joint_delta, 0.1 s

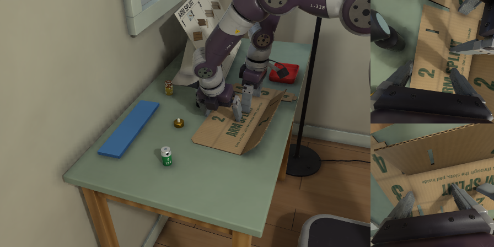R joints -14 51 15 98 -9 12 30, 456 -96 15, 8 -1 -100, 13 99 0, 93. L joints -11 69 4 72 34 42 69, 522 10 20, -10 -37 -93, -99 10 7, 94. Torso joints 713. Base. Camera 282 863 620, 32 -75 -58, -93 -35 -6

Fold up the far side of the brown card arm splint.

R495515508484443499561501 L502488510520507496488500 T499 B500500500
